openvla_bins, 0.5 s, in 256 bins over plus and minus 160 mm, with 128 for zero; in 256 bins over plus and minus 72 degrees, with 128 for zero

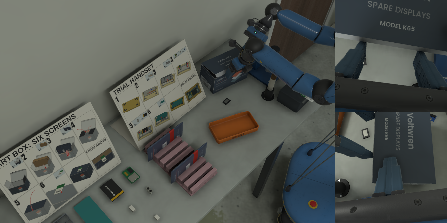R 348 -269 1786, -54 78 31, -63 -62 47, 0. L 309 -181 1753, -17 34 92, 86 -41 31, 80. Base. Camera 1390, 0 -61 -79

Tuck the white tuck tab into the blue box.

128 131 131 128 128 128 6 128 127 128 128 128 128 218 128 128 128
